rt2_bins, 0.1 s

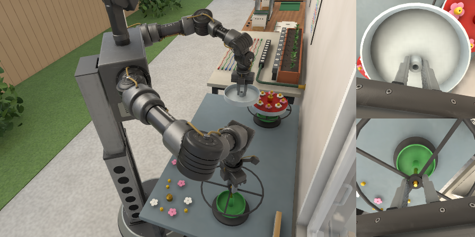R 371 -458 960, 0 0 -100, 23 -97 0, 27. L 600 40 1044, 0 0 -100, 84 -54 0, 23. Base. Camera 138 -1029 1805, 8 78 -62, 98 -17 -10

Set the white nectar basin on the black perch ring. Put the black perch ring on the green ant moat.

0 128 128 119 128 128 128 255 128 128 128 128 128 128 255 128 128 128
